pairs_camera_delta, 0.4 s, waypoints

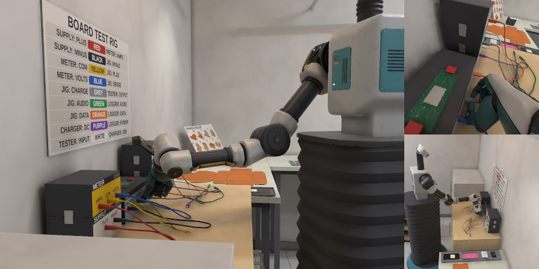R -180 211 1088, -45 89 4, 18 5 98, 0, tips 17 36 106, 18 58 109, 7 45 63, -10 43 56, -22 42 51. Base. Camera 1198, -1 -100 -8

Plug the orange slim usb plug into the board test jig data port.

position x=-4 y=-1 z=+0 rotation rx=+1.0 ry=-0.8 rz=+6.0 grip=-1 thumb thumb_x=+3 thumb_y=+19 thumb_z=-12 index index_x=+5 index_y=-21 index_z=-15 middle middle_x=+0 middle_y=+0 middle_z=+0 ring ring_x=+0 ring_y=+0 ring_z=+0 little little_x=+1 little_y=-1 little_z=+1 | base forward=+0 left=+0 turn_left=+0.0
